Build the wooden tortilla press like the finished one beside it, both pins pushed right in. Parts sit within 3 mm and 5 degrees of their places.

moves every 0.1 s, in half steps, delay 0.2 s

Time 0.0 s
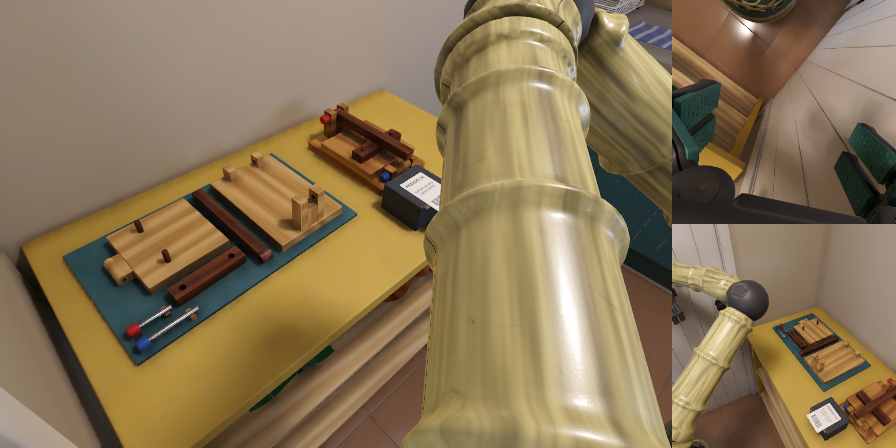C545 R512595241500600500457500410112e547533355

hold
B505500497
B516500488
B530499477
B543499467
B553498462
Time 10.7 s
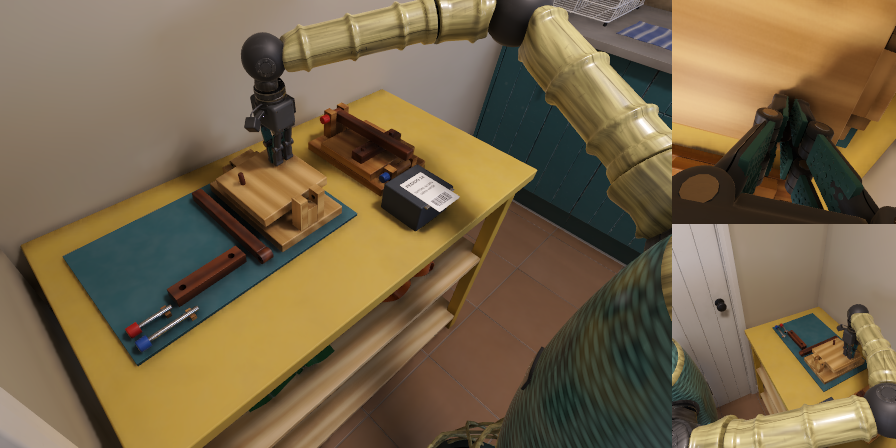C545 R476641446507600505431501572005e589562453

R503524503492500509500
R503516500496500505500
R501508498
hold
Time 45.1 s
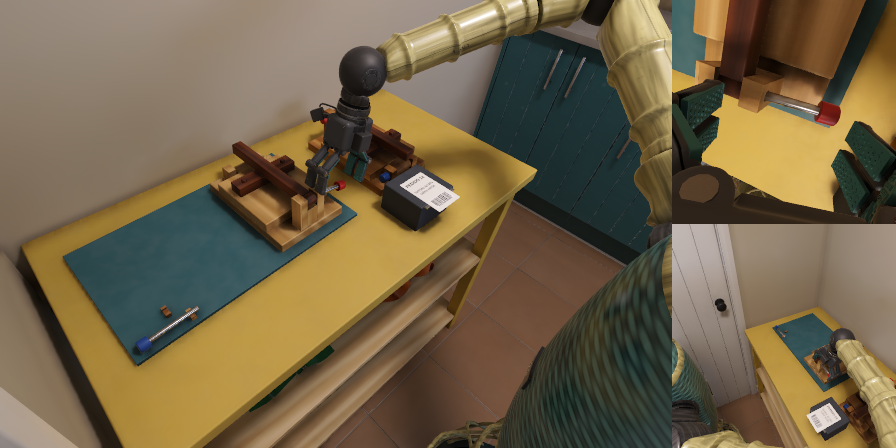C545 R507638418483597483570524567108e630552456

R500514500
R500512497499500502500
R500512497499500502494
R498504499499500502500
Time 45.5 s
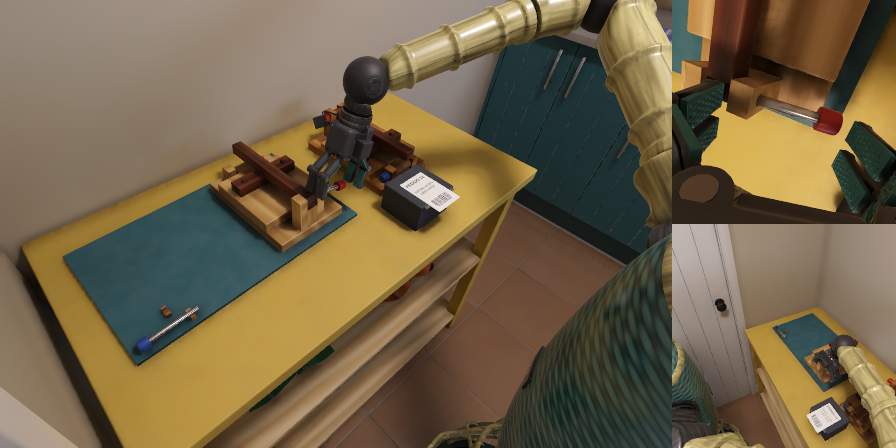C545 R507643419479595479569530566108e632556458

R497496497499500502488
R497492497
R498492499505502494491
R497486497513500485500
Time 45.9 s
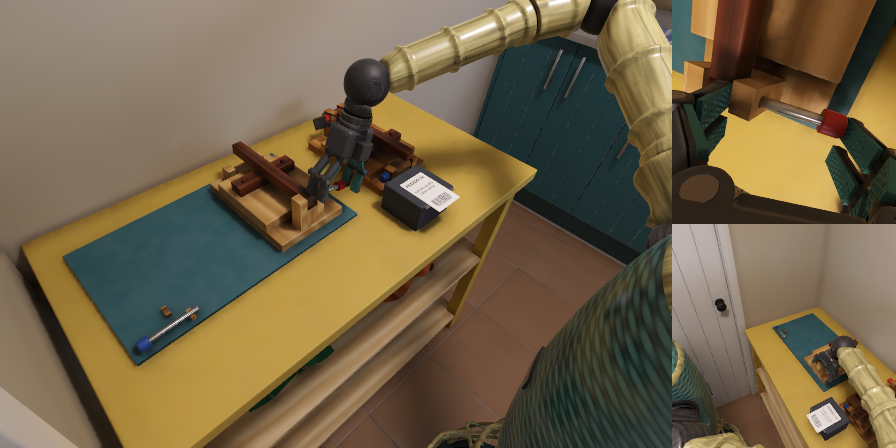C545 R506643418477595478568532566097e632557458

R495482496519500482486
R494486495513500488500
R494492495504500495486
R492494493497500500500
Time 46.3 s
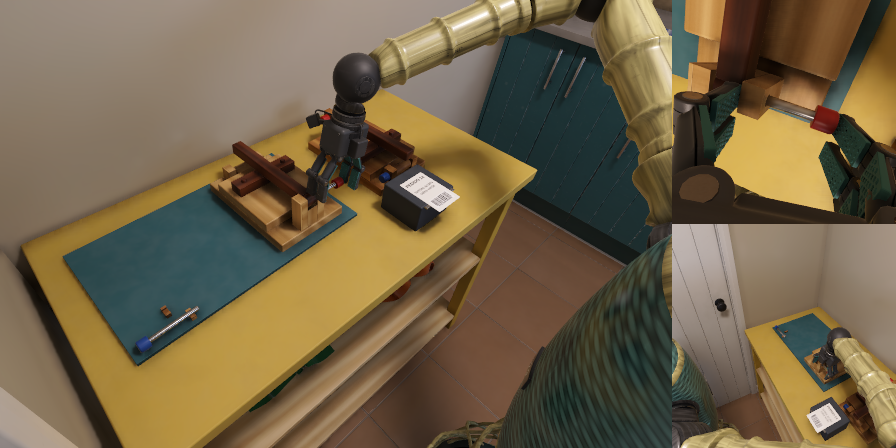C545 R506640417487598488571518568084e626550456

R494498495495502503486
R494498492495502506500
R495498493495500506487
R494498495495500506500
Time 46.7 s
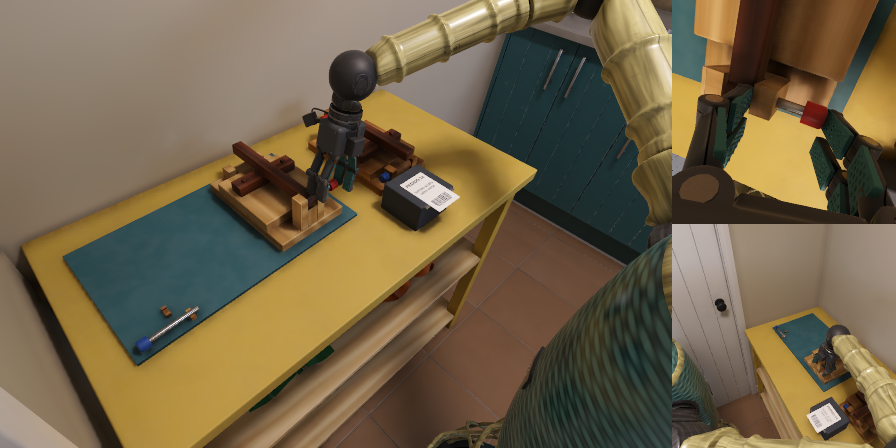C545 R504638416486598486571520568066e624549455

R494498495492500506478e512520508
R492498493491500508500e518524510
R495500496492502509500
R498502499495502506500
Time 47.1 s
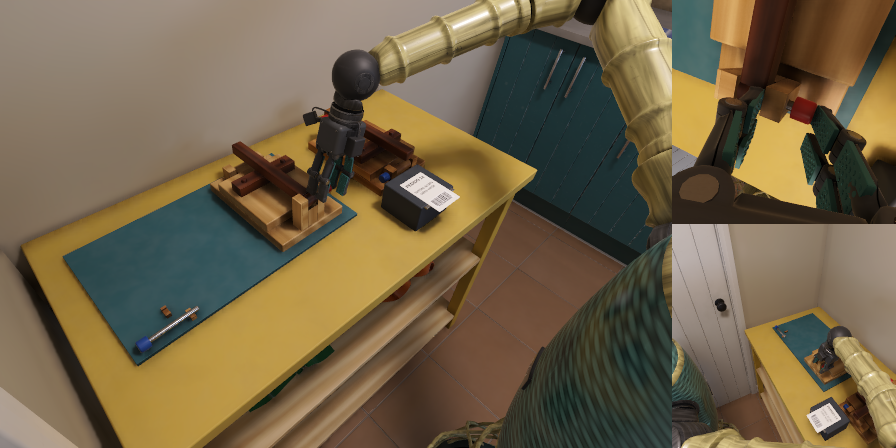C545 R503638415481596481569527567043e626552456

hold
hold
R498500499500500500505
hold
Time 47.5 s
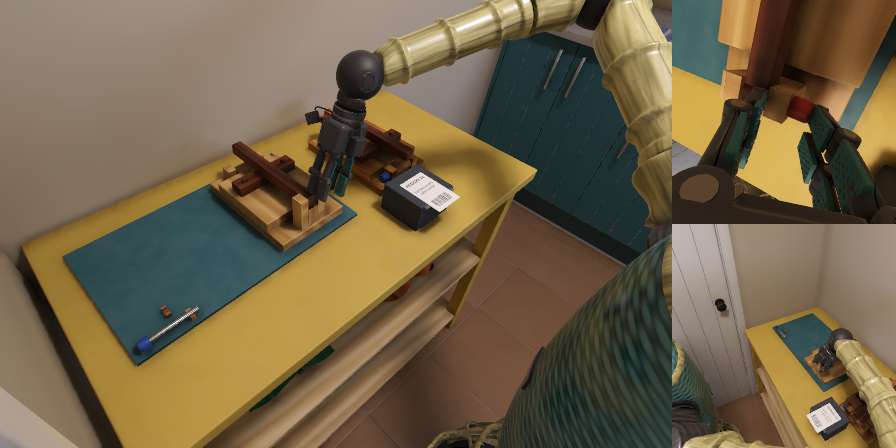C545 R503638415478595478568531566042e628554457

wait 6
R498500499500500500510
R498500499500500500506
hold
hold
R501496498
R500486497
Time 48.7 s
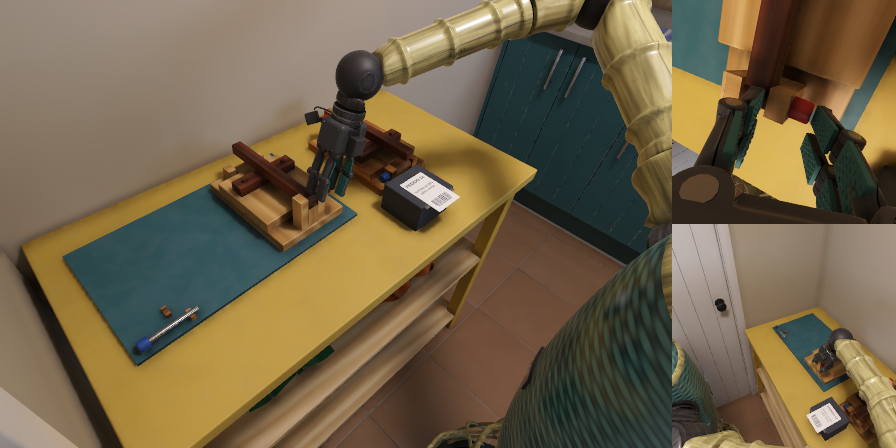C545 R503638414478595478568531566048e628554457

R498470496
R492444493500498500500
R485430484502492501490
R462444459509478502500
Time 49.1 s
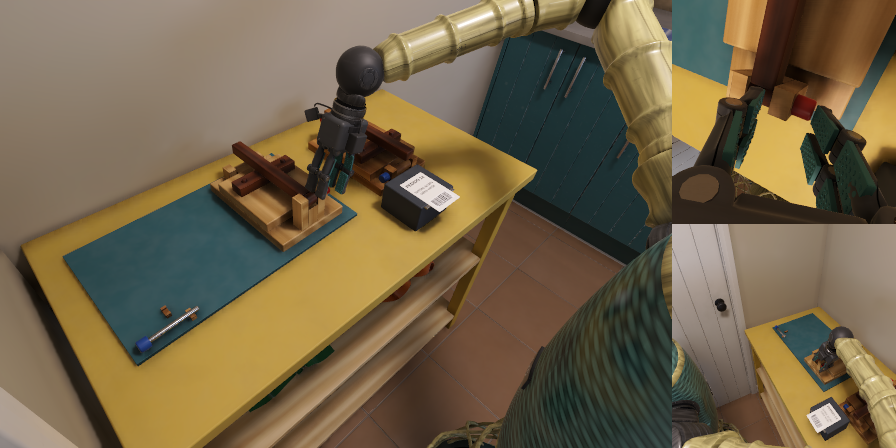C545 R502635414477595478568531566048e629553457

R437472435514464502500
R422502425516456500500
R423524423514456502500
R426532423514456502500
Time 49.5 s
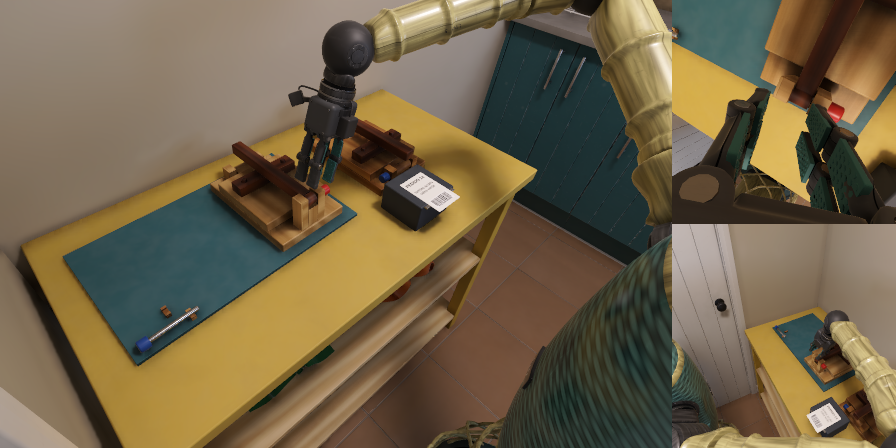C545 R495623406479596480556528578038e619546453

R426532423514454502500
R423532423514454502500e384510466
R425534425513454500500
R425532425513454500500
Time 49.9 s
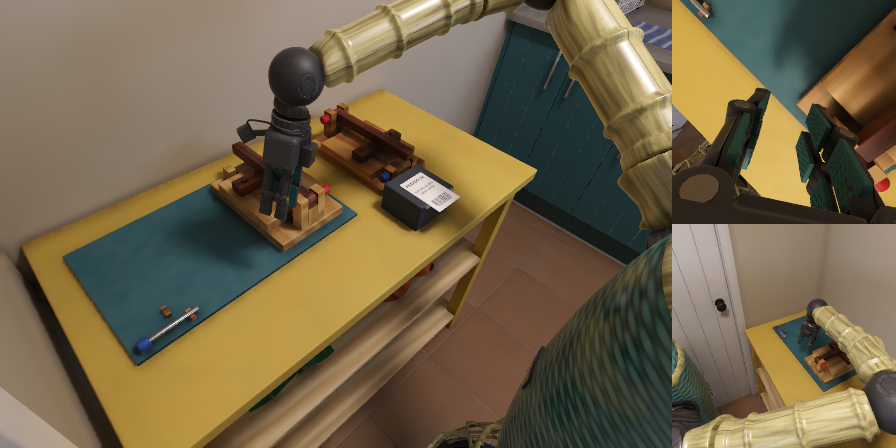C545 R478629390485598485526519595038e592544447

R423532423513456500500
R425532422511456499500
R425532425510454498500
R424532426510454498500
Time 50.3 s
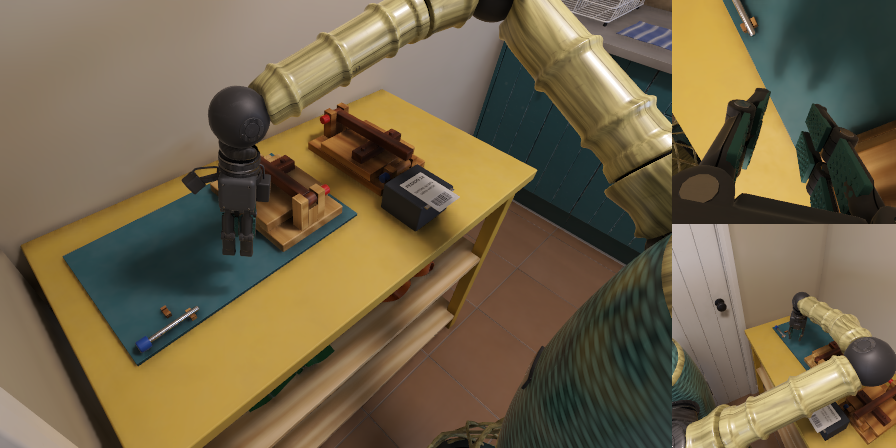C545 R461636373491599490492509599038e567547436

R425532425510454498500
R426532423510454498500
R428530427507456498500
R436526437507460498500
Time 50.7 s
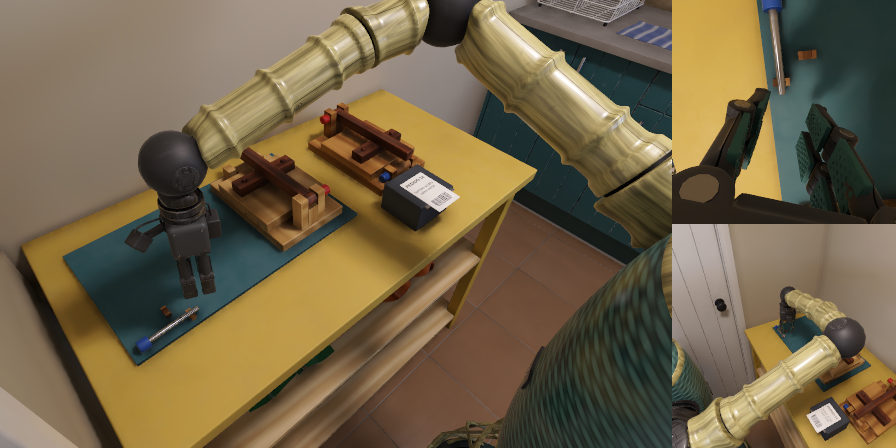C545 R445643357496600495459503591038e544553422

R449522448505468497500
R465514464504478498500
R479508479502488501500
R490502494502494501500
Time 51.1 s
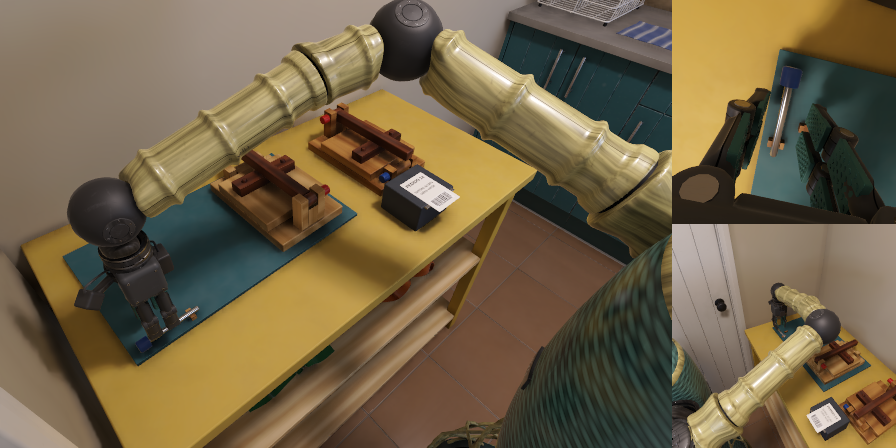C545 R431649343500600499434501575038e528560407

R498500499
hold
hold
hold
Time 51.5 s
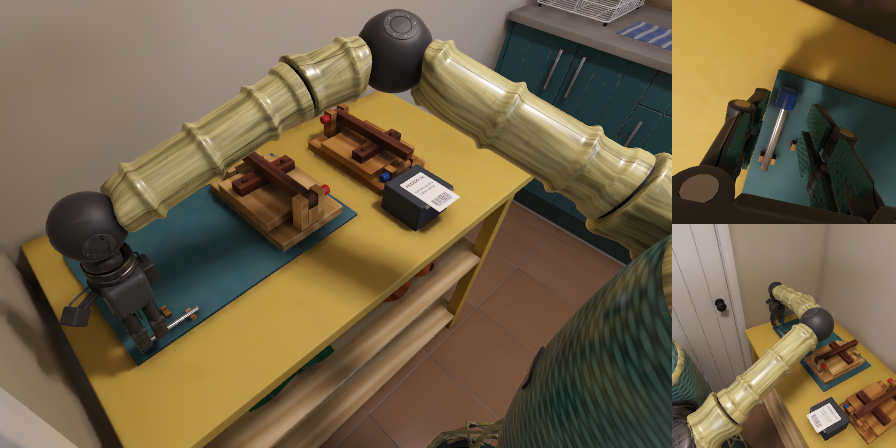C545 R428650340500600501429500570038e525562403

hold
R502500501
hold
hold
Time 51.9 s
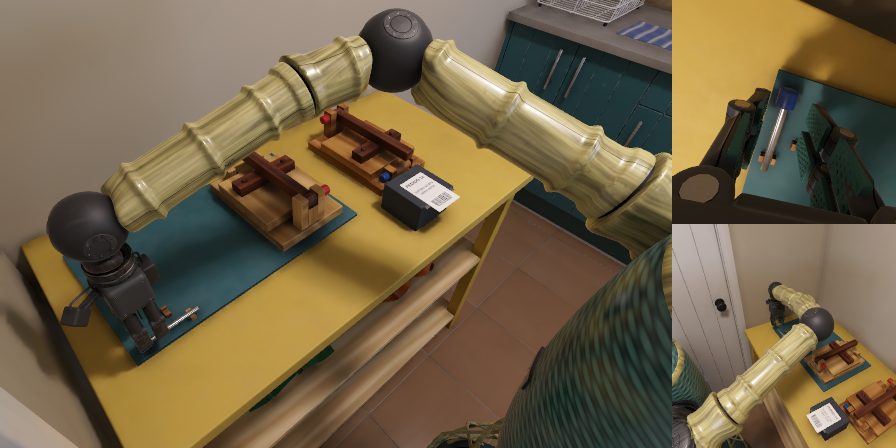C545 R428650340500600501429500570038e525562403

R500500500
hold
R500500500500500500497
R500504500
R500512500500502500500
R500524500
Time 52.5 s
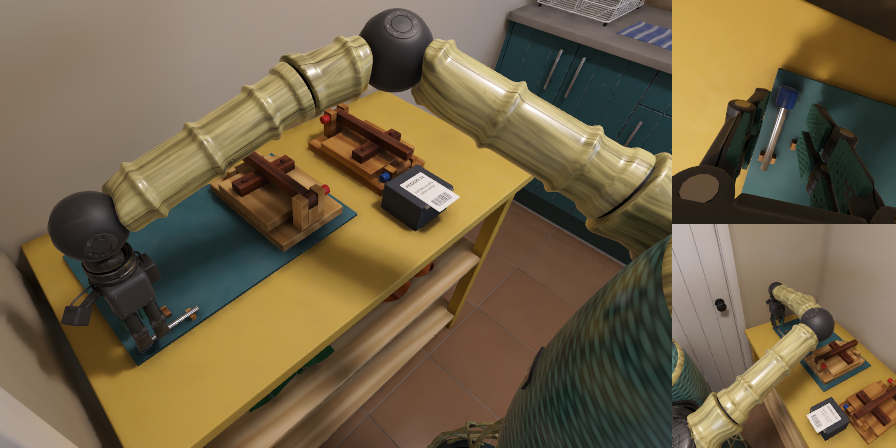C545 R428650340500600500429500570037e525562403

R502536501
R501536498
R501528498
R500514500
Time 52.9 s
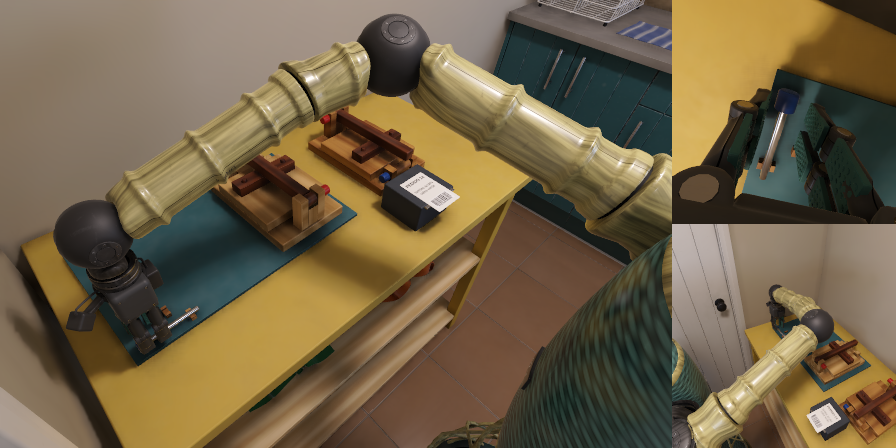C545 R428655341500600501430500571035e525565404

hold
hold
R500500500500500500465
hold
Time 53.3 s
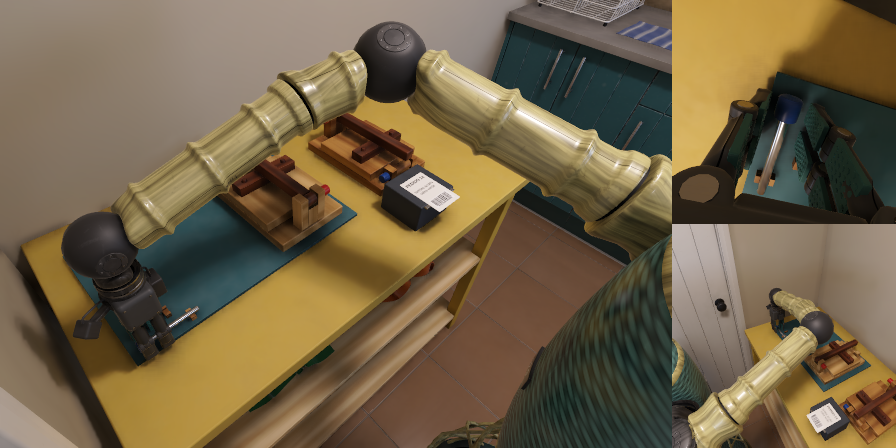C545 R428659340500600500430500571035e524567404

hold
hold
hold
hold
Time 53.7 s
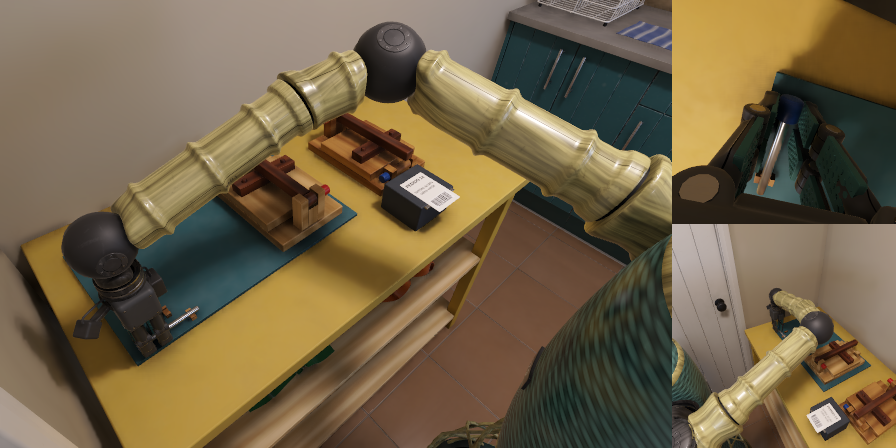C545 R428659340500600500430500571020e524567404

R502484501500502500500
R502470507500506500500
R512464529500520500500
R521464555500536500500
R530468581498552499500
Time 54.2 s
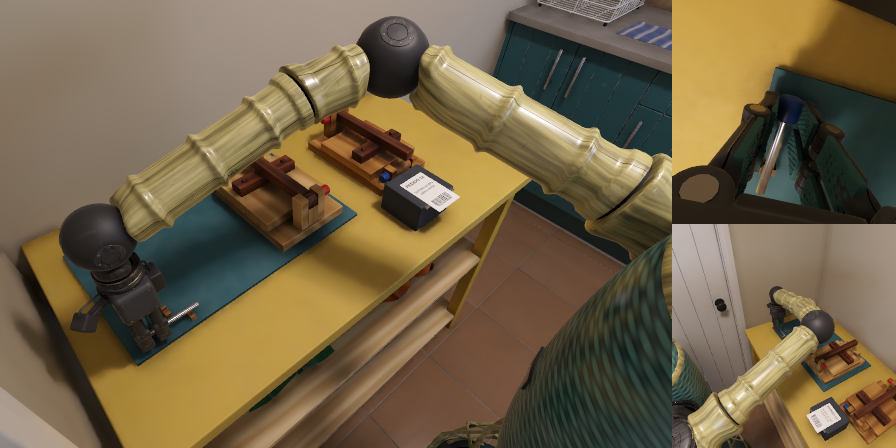C545 R429656342500600501433500574020e525565404

R536470599498564499500
R540470606500568500500
R542468608500570500500
R539470608501570498500
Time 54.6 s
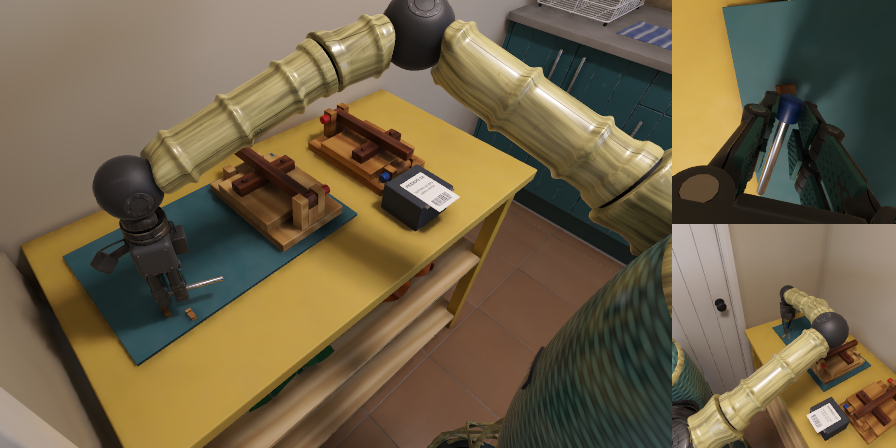C545 R436649360500600500468500595020e535558414

R538470606500570497500
R539472608500570497500
R541470609500570500500
R540470606500570500500
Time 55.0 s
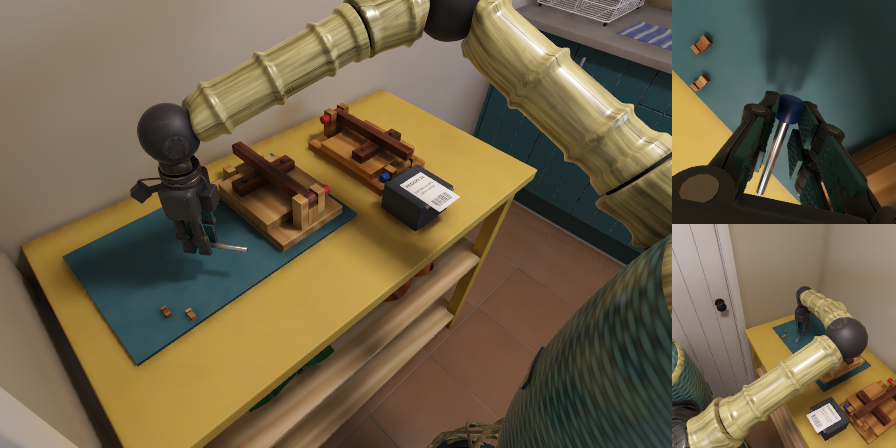C545 R443643381500600500514500599020e549550425

R540470606501570498500
R539470605501570498500
R539470608501570498500
R541470609501570498500
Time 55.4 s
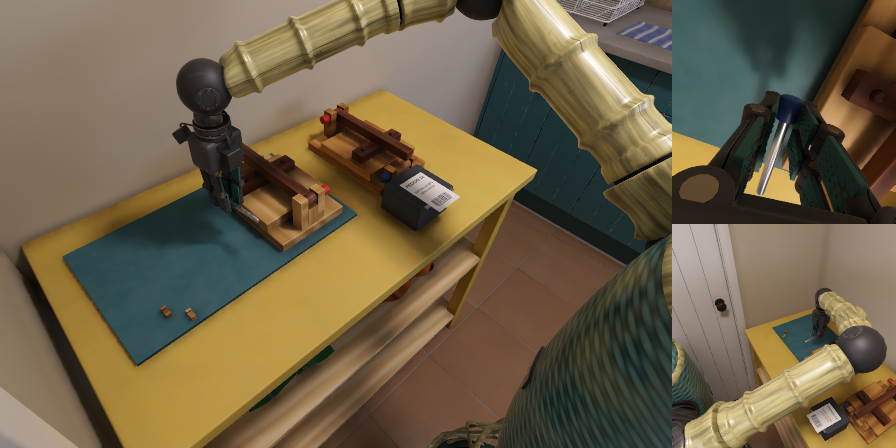C545 R453636407500600499568500574020e563544433

R541470609501570498500
R540468606501570498500
R540470606501570498500
R539470605501570498500
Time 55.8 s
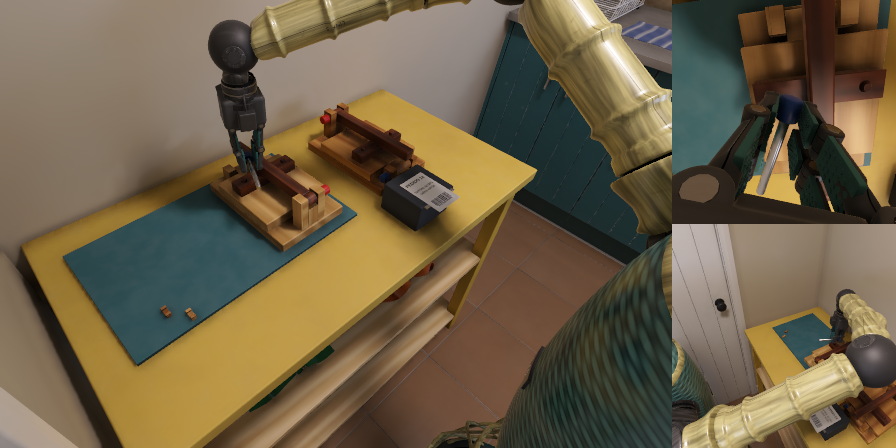C545 R461631428501600499594500535020e576539438

R539470608501570498500
R539470608501570498500
R540474606501570498500
R539494602503568500500
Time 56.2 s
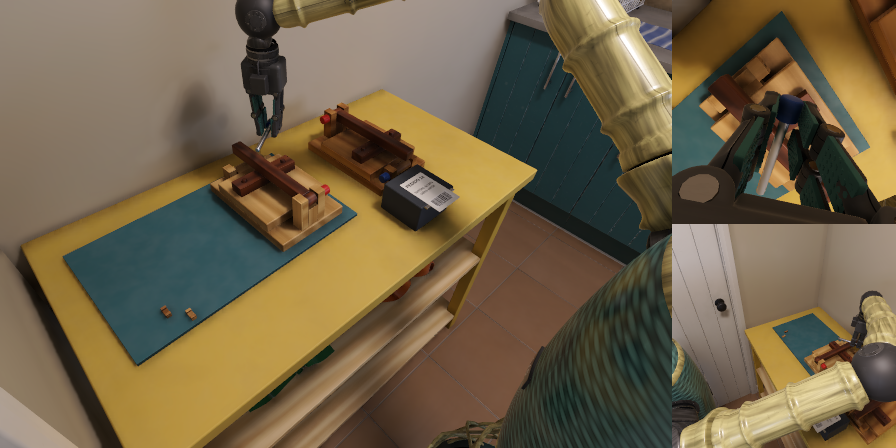C545 R471623455501600499597499476020e585536440

R534520598503562500500
R525562569501544498500
R513598537501526498500
R505608512
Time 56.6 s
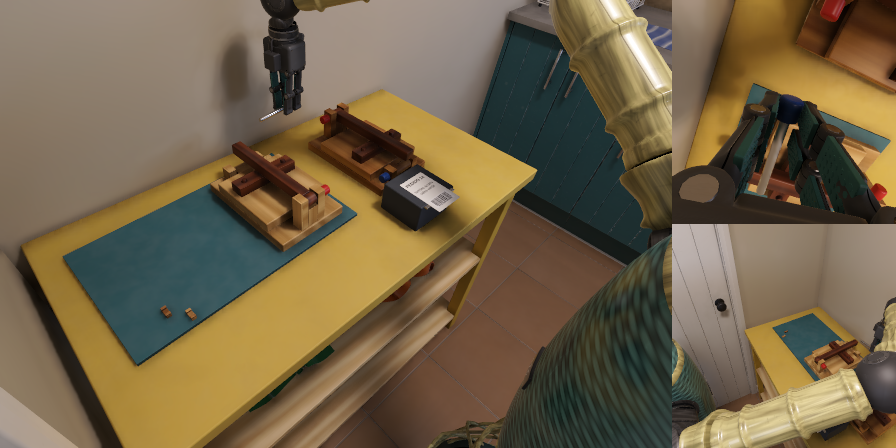C545 R479625476501600499575498433020e590537442

R502596501
R500568497
R500542497
R498518499
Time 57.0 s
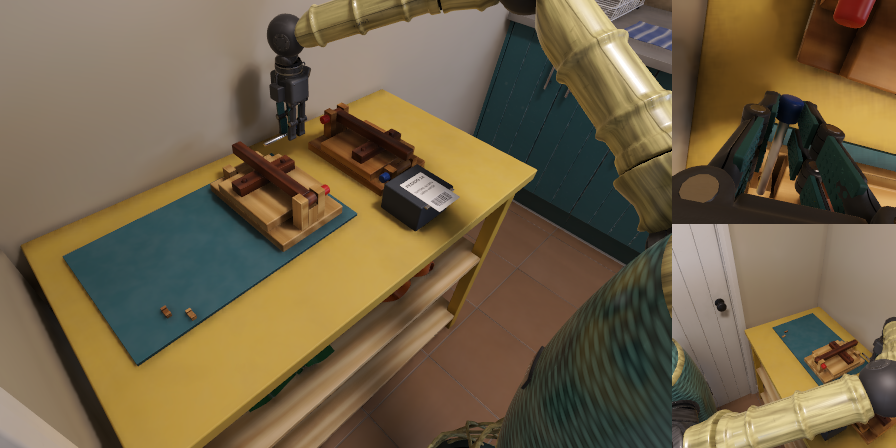C545 R480647479502600499570498428020e587545446

hold
hold
hold
hold
R500498497
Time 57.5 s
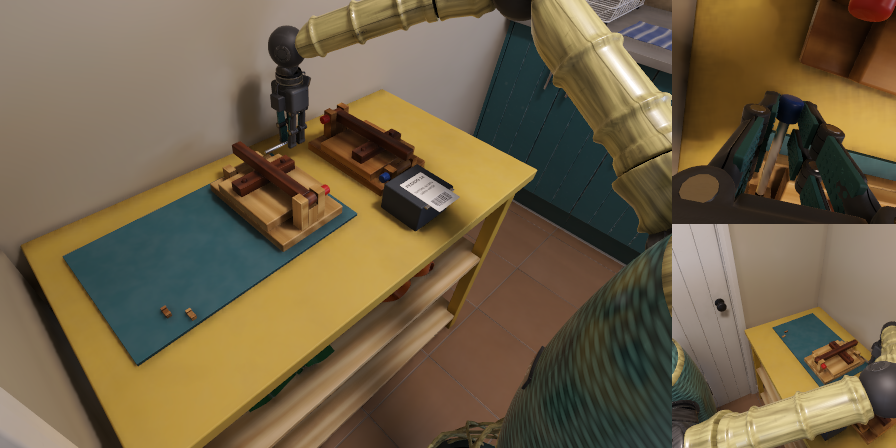C545 R480651479502600499570498428020e586548446

hold
R500498497
R500498497
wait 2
R495506496
R492512493
R489512491500498500500
R489508488
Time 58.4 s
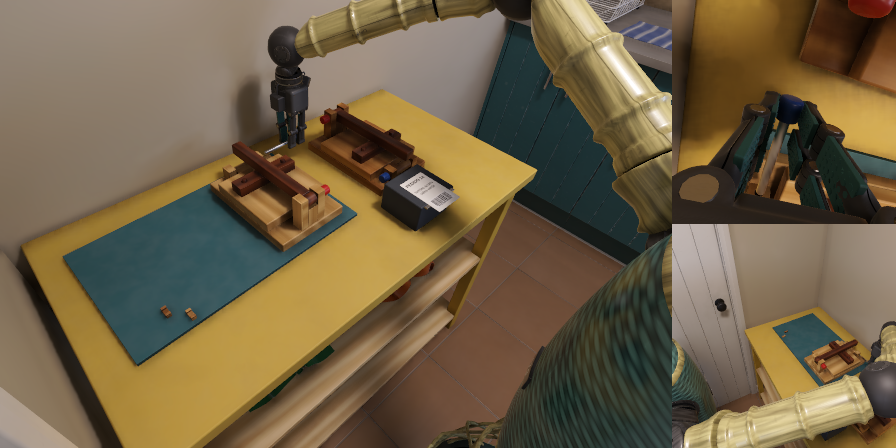C545 R480651479502600499570498428020e585548446

R489502488
R489498488
R488498490
R489498488
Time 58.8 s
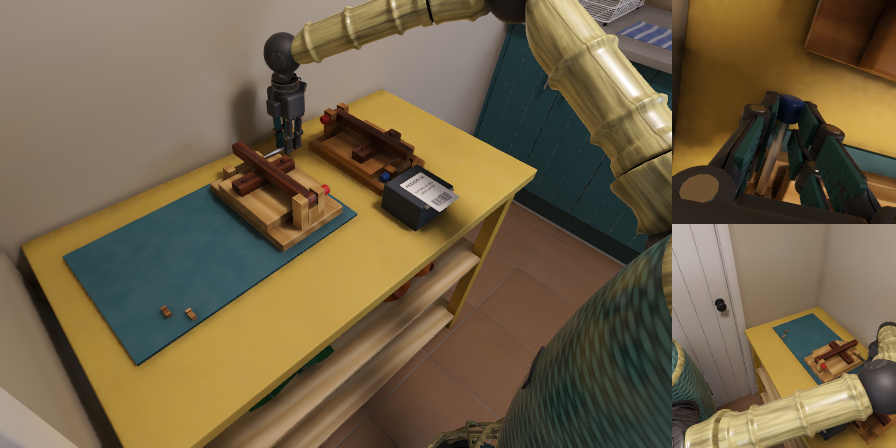C545 R478653477502600499570498429020e583549446

hold
hold
hold
R497498497499500502519
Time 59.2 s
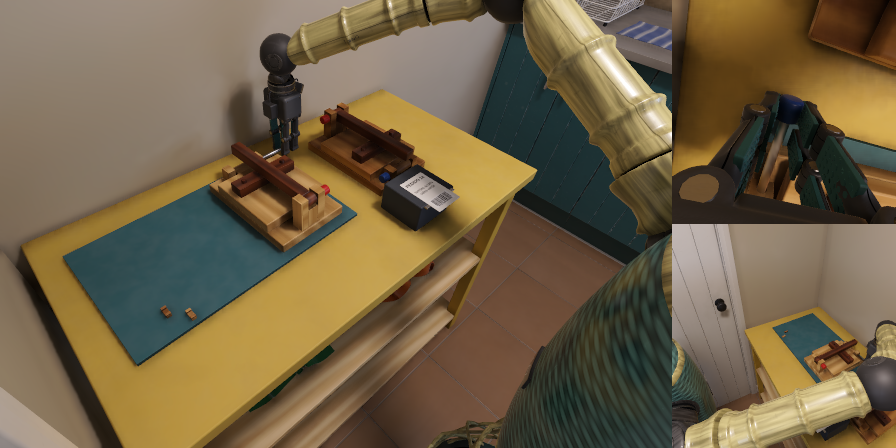C545 R476653475502600499570498429020e582549445

hold
hold
hold
R502498501
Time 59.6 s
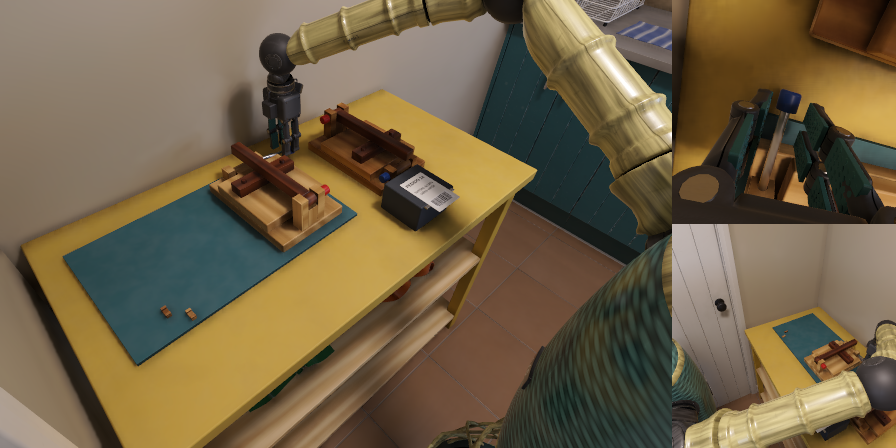C545 R475653475501600499570498429039e582549445

R501486498500498500500
R500472497500494500500
R500462497499478502500
R500462494498458506540
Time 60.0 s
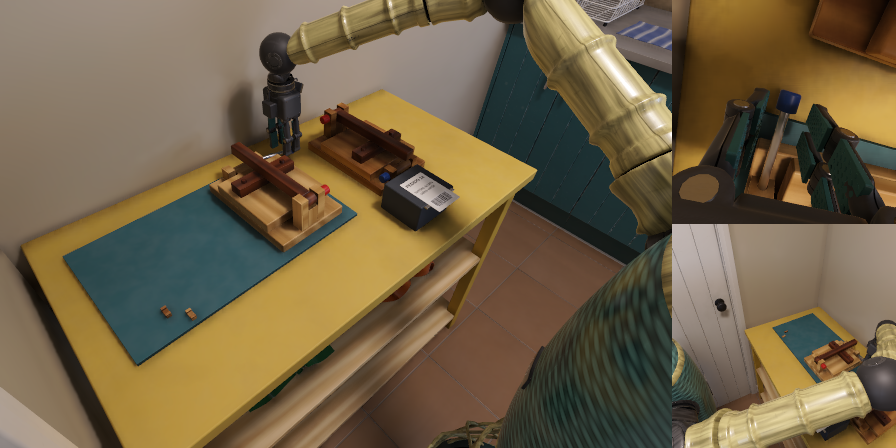C545 R476653475501600499570498429040e582549445

R501472493495440509540
R501484490494432510540
R501494490495428512540
R498496490498428511527
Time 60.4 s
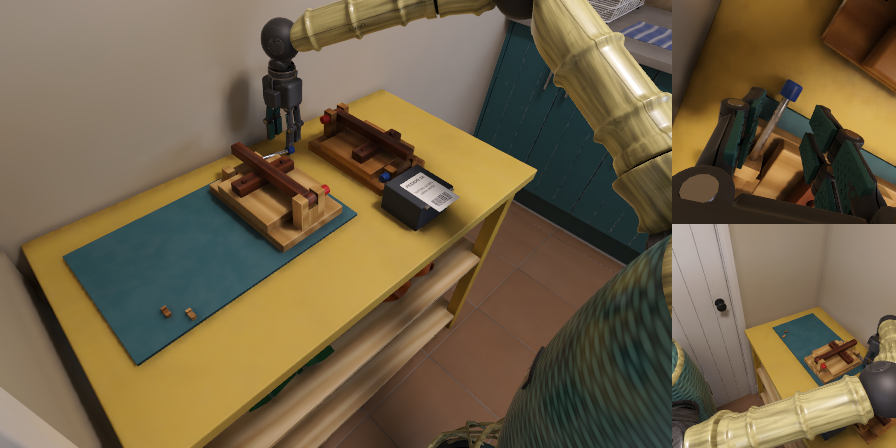C545 R476645474498600497588500452056e587548447

R499498492500430513500
R498502490498430514500
R499506492500428516500
R501510490500430516500
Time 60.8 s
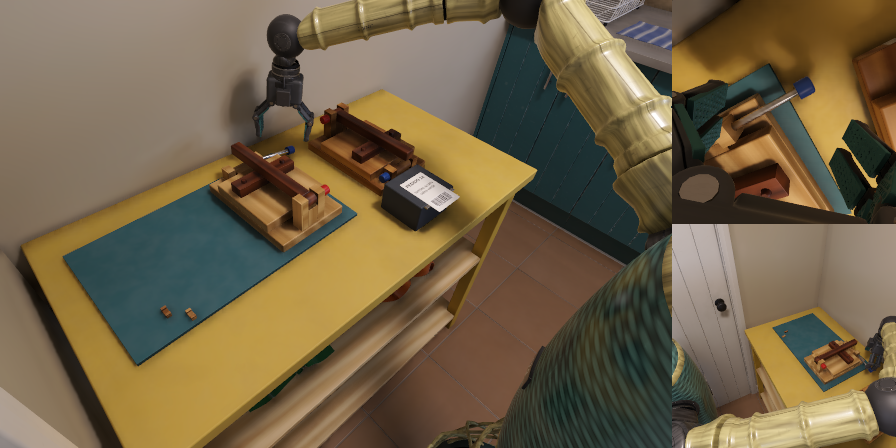C545 R475644472492599492600508504104e593553451

R501514490503434515500
R499518492503442515500
R500522494502460510500
R500522497500478506500
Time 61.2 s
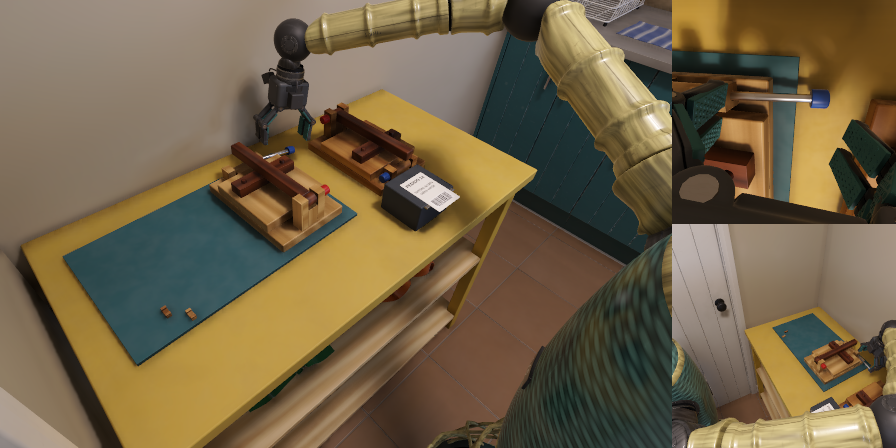C545 R475646470486598486582519553104e598561455

R497512497500492503500
R498502499
hold
hold
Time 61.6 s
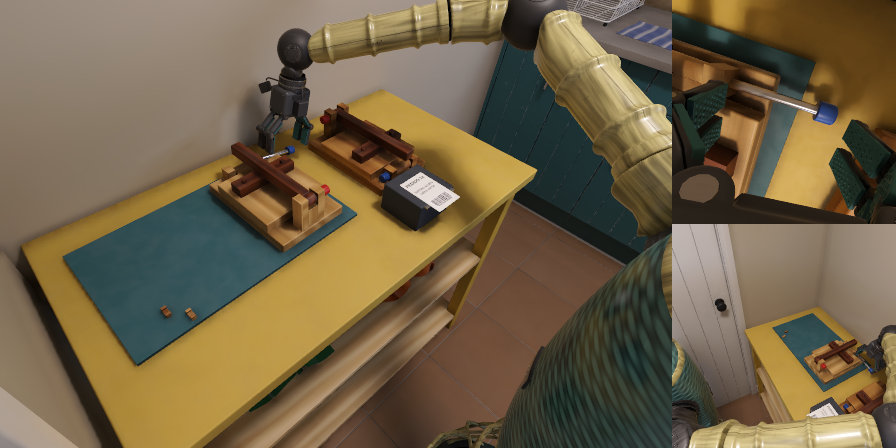C545 R475650470484597484569523569104e599565456

R500506500499500502500
R500514500495500503500
R500522500493500505500
R500526500493502505500
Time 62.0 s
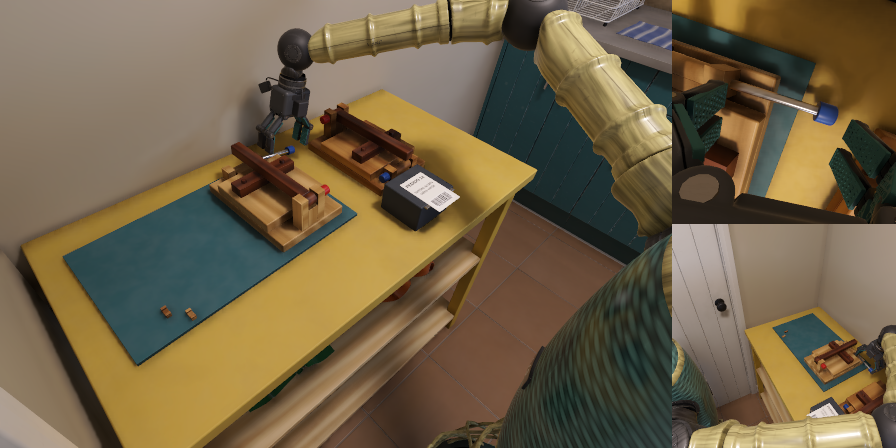C545 R475650470484597484569523569104e599565457

R500520500
R500512500499500502500
R500510497
R500510497499500502497
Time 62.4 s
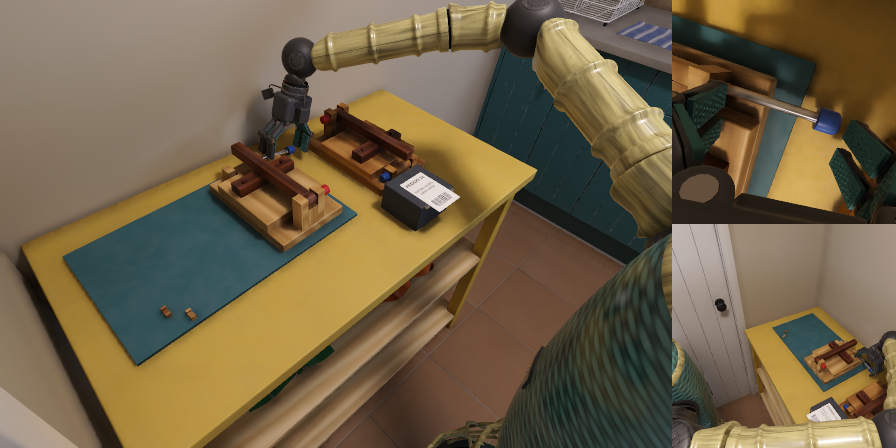C545 R475655470481596480568528567104e600569458

R498506496499500502500
R498504496499500502490
R497500495501500498500
R498500496508498491491
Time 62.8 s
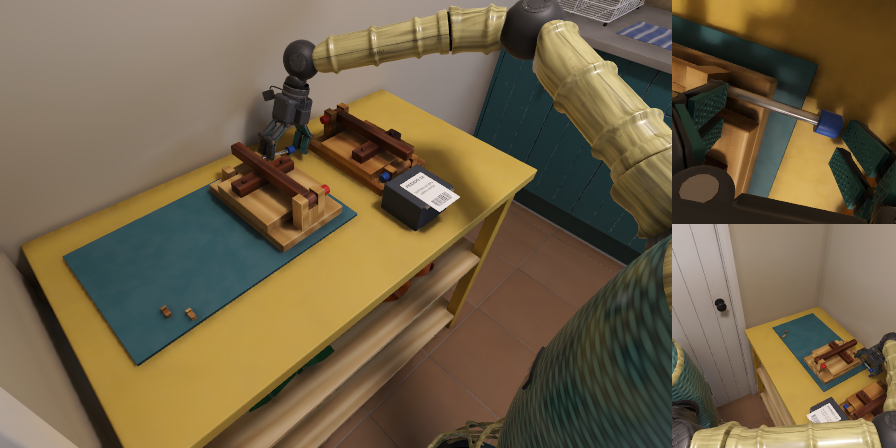C545 R475656470479595478568530567103e601570458

R495494493517498483500
R494490492524498478487
R492492491517500483500
R492500491508500491486
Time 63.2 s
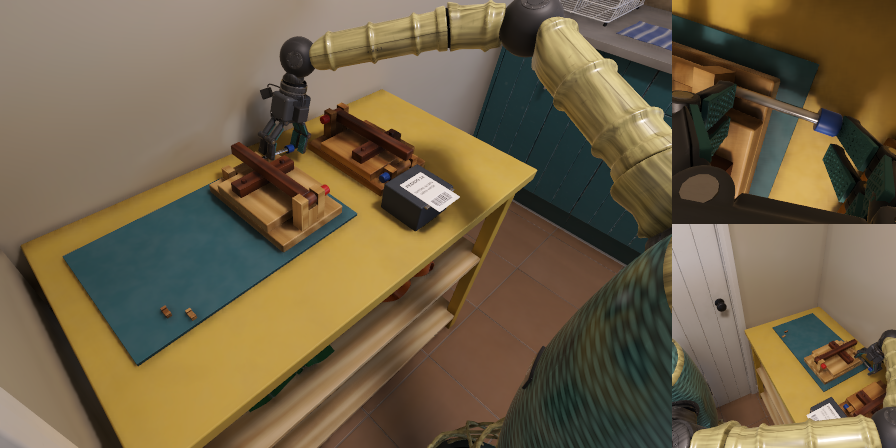C545 R475654469483597482569524568092e598567457

R492502491
R494506492500498500487
R492506491499498502500
R492506491499498502483
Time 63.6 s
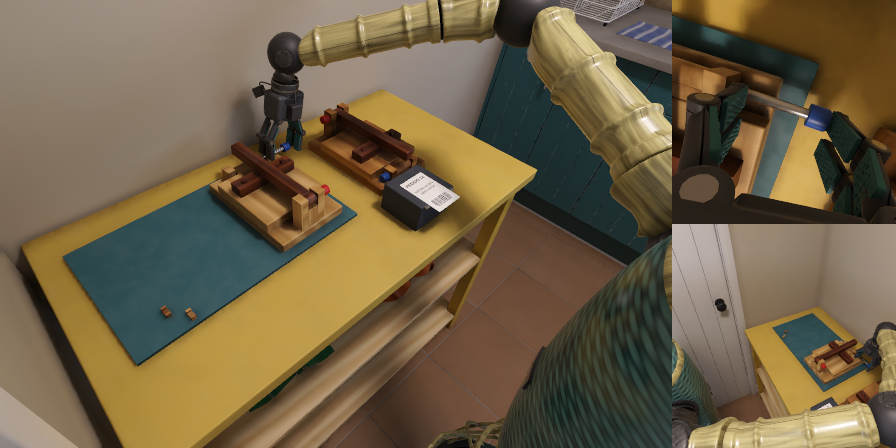C545 R474651468490599489571515569076e593563454

R492506491497498503500
R494508492497500503500
hold
R495508493
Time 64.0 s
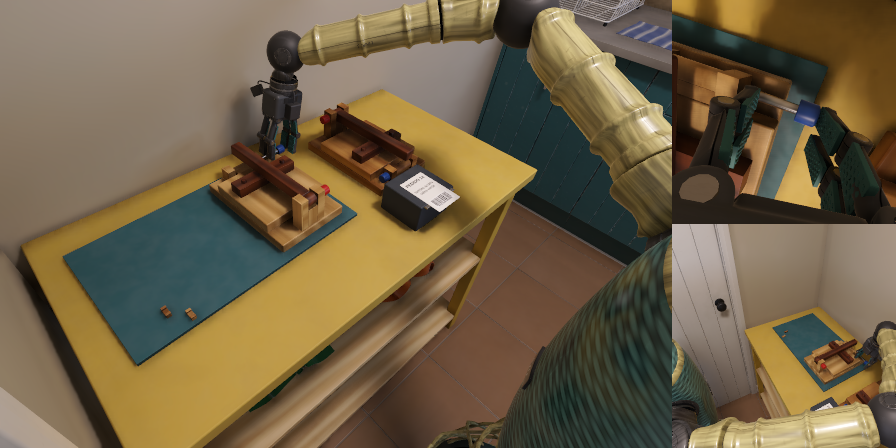C545 R472650467487598486570519569055e594564455

hold
hold
hold
R498498496501498498506
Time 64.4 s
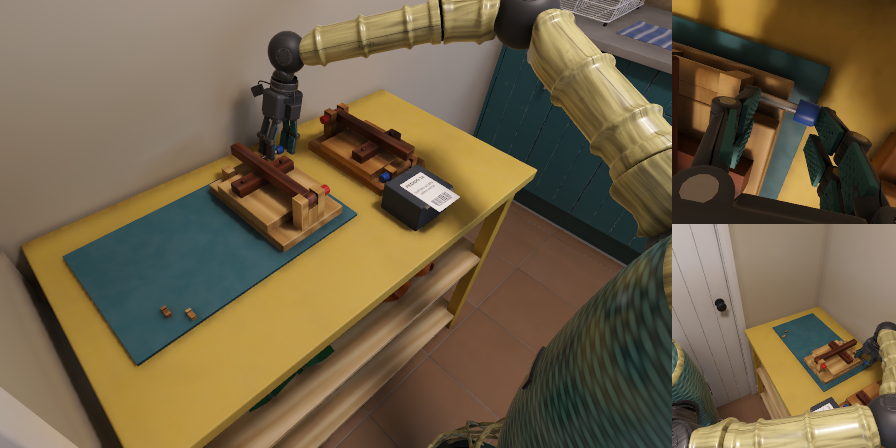C545 R472650466486598485570520569055e594564455

R497488497501498498540
R483484501504498498540
R469490508507500495530
R461508509507500495500
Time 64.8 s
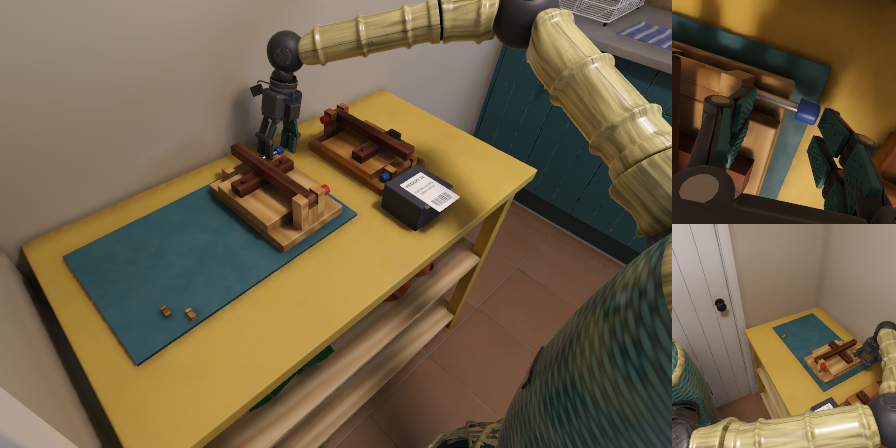C545 R472650466487598485570520569062e594564455

R462520507507498495500
R478524504
R492520501503500500494
R498508499
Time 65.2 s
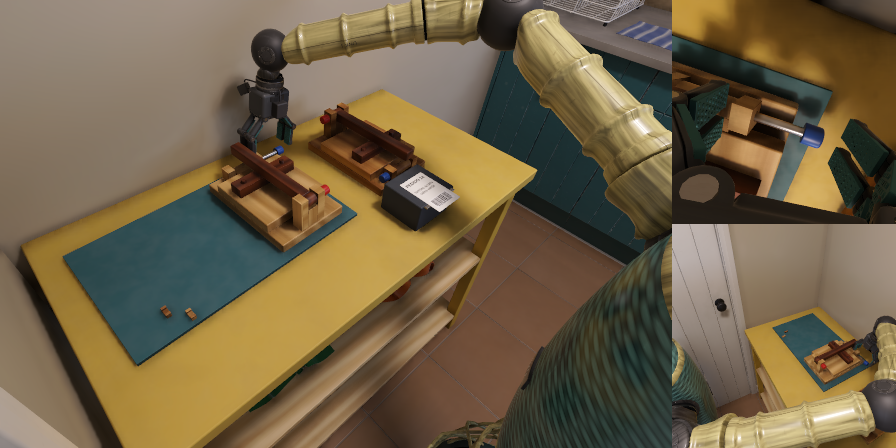C545 R464651468490599490570514570102e584564452

R497496497500500500486
R494494495499500502500
R494496495499500502488
R494494492497500503500
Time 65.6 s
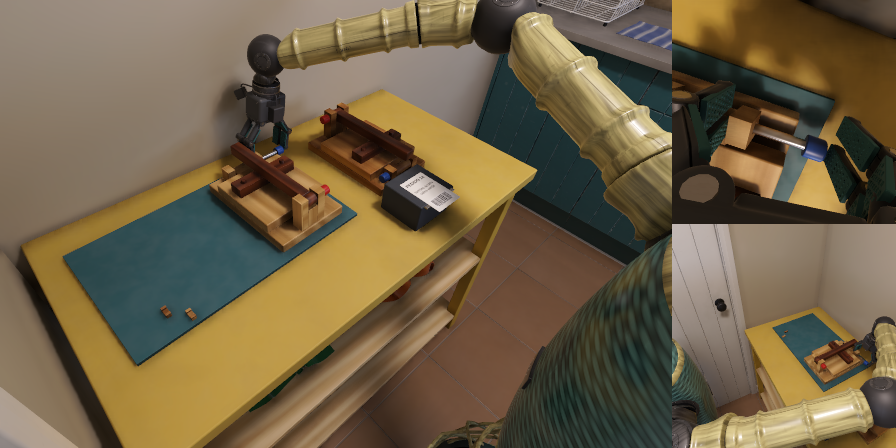C545 R463652468491599490570514571091e582565451

R495494493497500503486
R494494492496500505500
R495496493496500505487
R494496492496500505500
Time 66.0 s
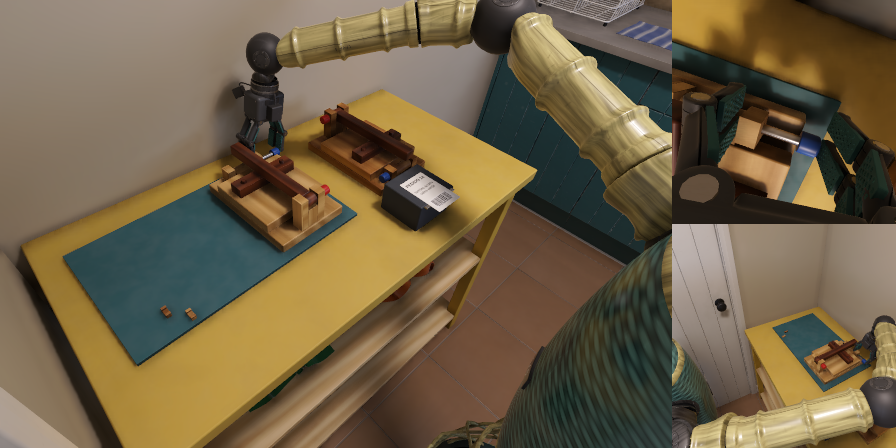C545 R462652467489599489569516570079e582565451

R495498493495500506487
R494498492493500508500
R495498493492500506478
R494498492491500508500
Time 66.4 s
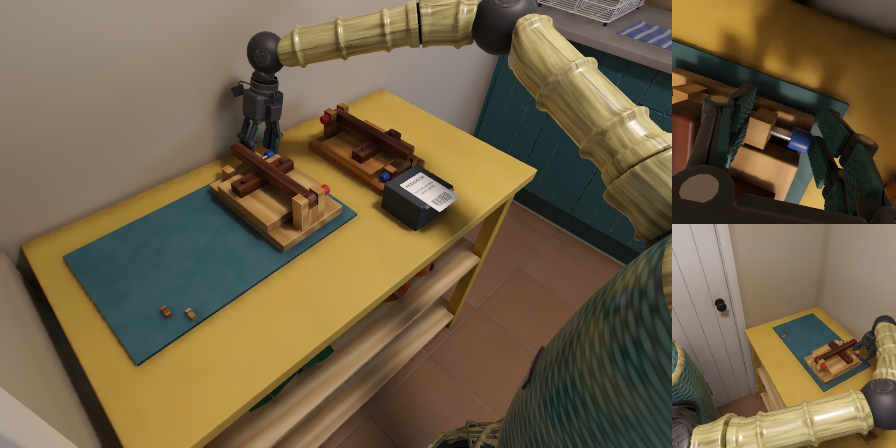C545 R460651465485598486569521569059e583566452

R495500496492500509500
hold
hold
hold
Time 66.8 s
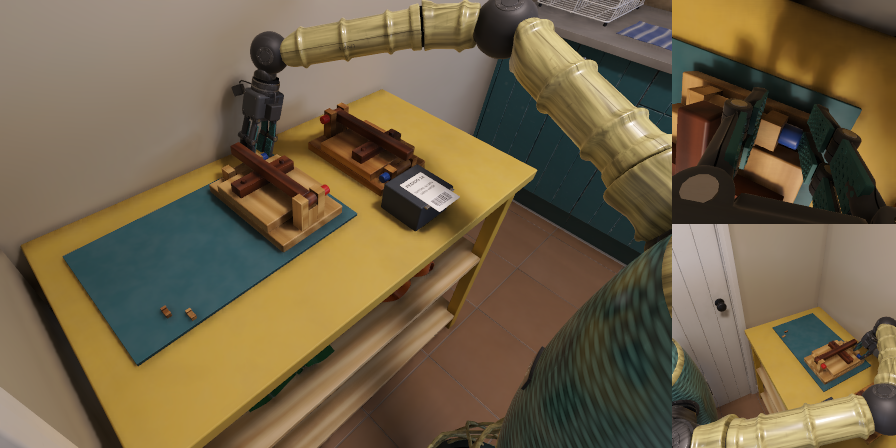C545 R459650464480596480568528568042e586568453

R498500499500500500505
hold
hold
hold
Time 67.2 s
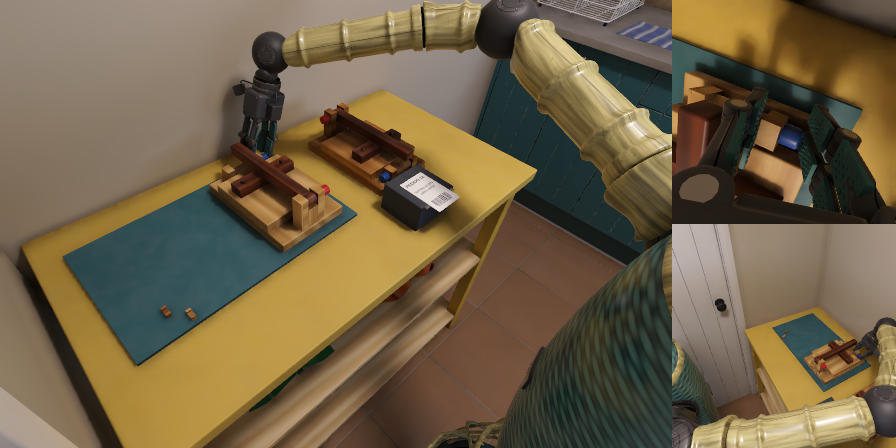C545 R459650464479596480568529568042e586569453

R500500500500500500510
R500500500500500500506
hold
hold
